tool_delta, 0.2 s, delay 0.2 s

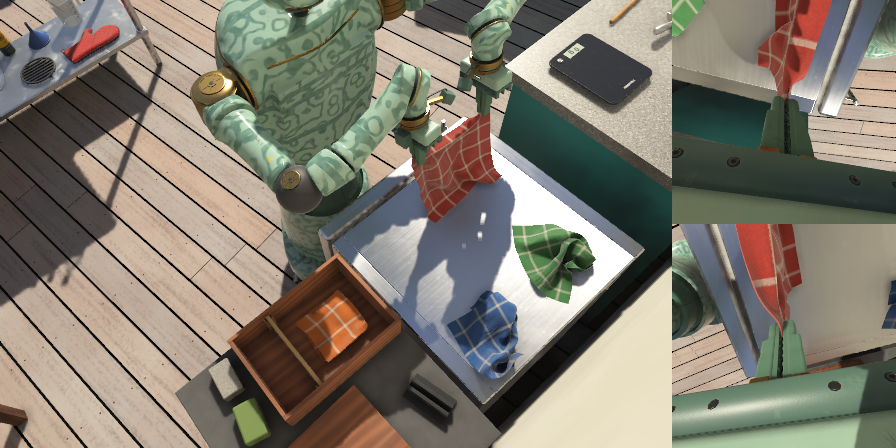R 86 968 690, 11 99 -10, 66 -15 -74, 2. L 246 969 822, 8 99 -13, -60 15 78, 2. Base. Camera 1177, -9 87 48, 99 10 0

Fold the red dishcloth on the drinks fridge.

R475490457496497506498 L526506458505498497501 B500500500
